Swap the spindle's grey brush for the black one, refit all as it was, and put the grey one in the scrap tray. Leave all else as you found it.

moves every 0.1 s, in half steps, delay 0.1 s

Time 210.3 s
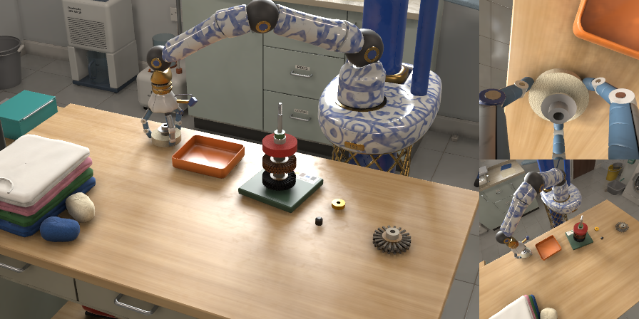C530 R438765742500600500439500420084t500447647i543523647m458524647e512669734

R500496500
R500482500m512494498
R500462500
R500436500
R503418497
R519412482
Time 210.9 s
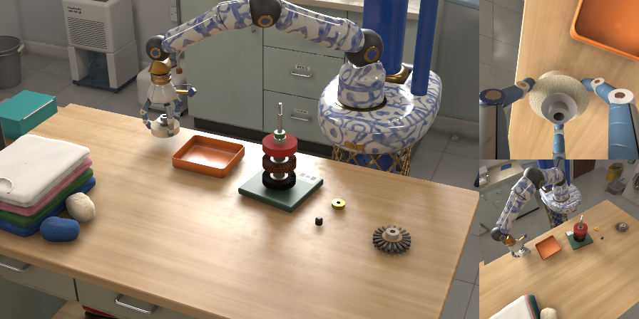C530 R438755742500600500439500420080t500450647i541523647m460523646e513665735

R538414464
R555428447
R565442438
R568448432
R568448432
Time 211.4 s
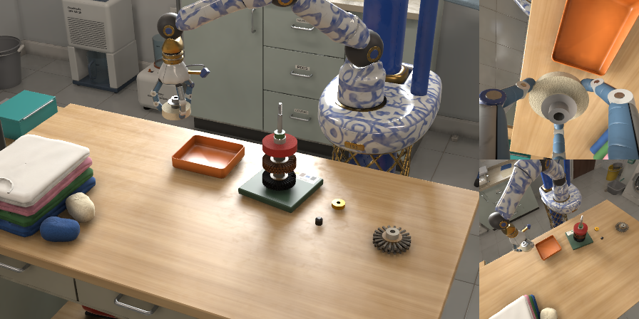C530 R450736730500600500439500420078t500450647i540523647m461522646e526649730

R569448434
R569448434
R568448432
R566448433
R568448432
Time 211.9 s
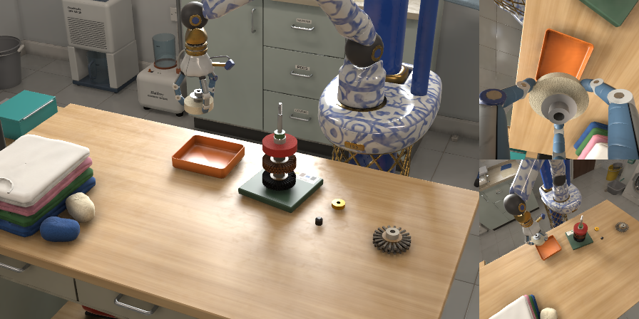C530 R468722711500600500439500420077t500451647i540522647m461522646e544636725

R568448435500500500500e557476493
R566448433
R568450432
R566448433
R566448433
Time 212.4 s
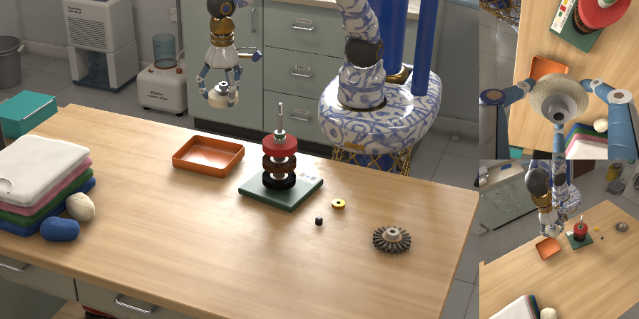C530 R487708693499600500439500420076t500451647i539522647m462522646e559629724

R569448434
R568450435
R561454439i491494498m507495499
R553458446
R539468460
